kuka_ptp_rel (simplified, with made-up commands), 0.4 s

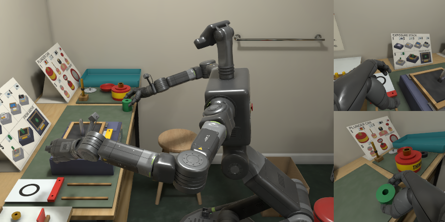R joints 66 70 -74 112 20 -45 135, 588 -309 53, 57 53 -62, 68 -74 0, 44, tips 15 17 124, 23 77 125, 6 75 125, -10 40 59, -21 39 54. L joints 76 84 -62 91 113 -38 20, 561 421 189, 30 -63 -72, -95 -23 -20, 70, tips 15 -4 124, 24 -89 125, 6 -89 125, -10 -41 66, -21 -39 60. Torso joints 203. Base. Camera 1 1318 831, 19 -88 -44, -98 -22 0

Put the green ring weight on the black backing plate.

R: PTP_REL {A1 5.56, A2 0.98, A3 2.68, A4 2.91, A5 9.45, A6 -4.31, A7 -6.89}
R: GRIP(29.3)
R: SET_ring({ring_x 0.9, ring_y 0.8, ring_z -2.7})
R: SET_little({little_x -0.3, little_y 0.7, little_z -1.0})
L: PTP_REL {A1 -0.07, A2 0.21, A3 0.00, A4 0.17, A5 0.18, A6 0.11, A7 -0.10}
L: GRIP(69.3)
